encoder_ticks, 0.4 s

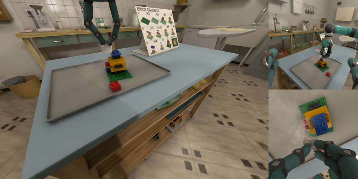R joints 86 73 -56 113 -87 95 9, 453 -234 932, -1 0 -100, -63 -78 0, 7, tips 0 -14 146, 12 10 147, -12 10 147. L joints 21 52 31 141 -72 55 -104, 377 175 1135, 46 -89 -7, -89 -46 5, 126, tips 0 75 145, 12 -74 147, -12 -74 147. Torso joints 432. Base. Head -46 38. Camera 163 -62 980, 55 -57 -61, -72 -70 0
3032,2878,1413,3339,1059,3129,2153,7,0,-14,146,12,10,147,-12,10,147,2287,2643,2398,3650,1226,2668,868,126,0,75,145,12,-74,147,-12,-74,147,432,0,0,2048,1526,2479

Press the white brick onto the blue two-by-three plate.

3014,2906,1419,3262,1050,3128,1869,0,0,12,133,12,-8,138,-12,-8,138,2287,2644,2398,3650,1226,2668,868,126,0,75,145,12,-74,147,-12,-74,147,432,0,0,2048,1526,2479
